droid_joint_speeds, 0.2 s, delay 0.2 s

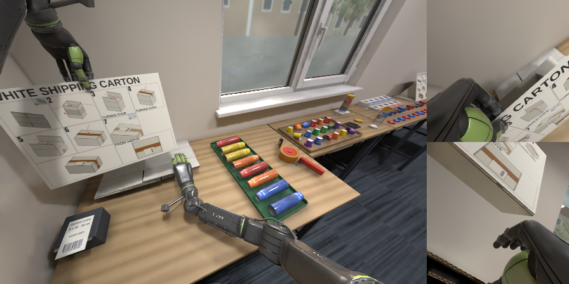R joints 37 0 -69 67 -81 -43 114, 591 134 106, 84 32 -43, 41 13 90, 67, tips 12 4 126, 21 80 128, 4 91 126, -12 95 121, -28 95 107. L joints 116 27 -68 37 67 -110 22, 574 330 493, -27 -9 -96, -91 -29 28, 0, tips 15 -38 123, 20 -50 125, 4 -50 125, -13 -47 121, -27 -48 109. Torso joints 417. Base. Head -5 38. Camera 104 -6 619, 79 -6 -61, -8 -100 0

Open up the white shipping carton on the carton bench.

[-0.02, 0.02, 0.00, 0.03, 0.00, 0.00, -0.01, 0.53, -0.001, -0.020, 0.006, 0.000, 0.011, 0.000, 0.000, 0.006, 0.000, 0.000, 0.000, 0.000, 0.000, 0.000, 0.000, 0.00, 0.00, 0.00, 0.00, 0.00, 0.00, 0.00, 1.00, 0.000, 0.000, 0.000, 0.000, 0.000, 0.000, 0.000, 0.000, 0.000, 0.000, 0.000, 0.000, 0.000, 0.000, 0.000, 0.000, 0.000, 0.000, 0.00, 0.00, 0.00]
